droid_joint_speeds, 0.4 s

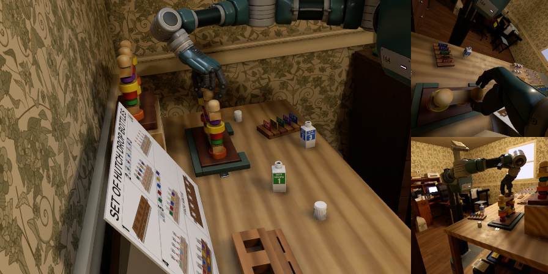R joints 96 23 -94 50 129 -108 -115, 586 -105 179, 1 2 -100, -84 55 0, 41, tips 15 19 124, 24 75 125, 6 74 125, -10 40 66, -22 39 60. Torso joints 693. Base. Camera 712 919 572, -9 -89 -45, -98 15 -10

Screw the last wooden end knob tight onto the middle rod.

[0.00, -0.04, 0.01, -0.04, -0.04, -0.06, -0.09, 0.58, 0.000, 0.000, 0.000, 0.000, 0.000, 0.000, 0.000, 0.000, 0.000, 0.000, 0.000, 0.000, 0.000, 0.000, 0.000, 0.000, 0.000, 0.000, 0.000]
